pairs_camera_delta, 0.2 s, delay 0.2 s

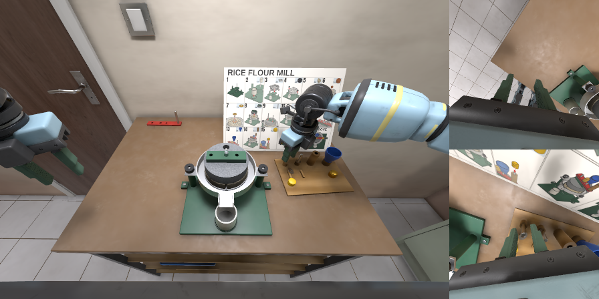R 222 22 554, 0 68 73, 82 -41 39, 27. L -335 49 331, 0 68 73, 90 -32 30, 44. Base. Head 0 47. Camera 477, 0 -68 -73

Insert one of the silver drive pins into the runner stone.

R: position x=+0 y=+0 z=+0 grip=-21 | head pan=-0.1 tilt=-0.2
